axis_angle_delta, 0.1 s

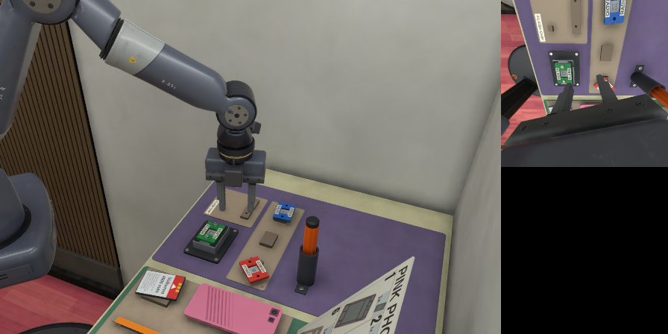R 531 -155 113, 0 -1 -100, 88 -48 1, 46. Base. Camera 267 -829 714, 33 75 -57, 92 -39 1

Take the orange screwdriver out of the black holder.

position: 1.3 -1.9 1.8; rotation: 0.00 0.00 1.00 27.0
base: 0.0 0.0 0.0
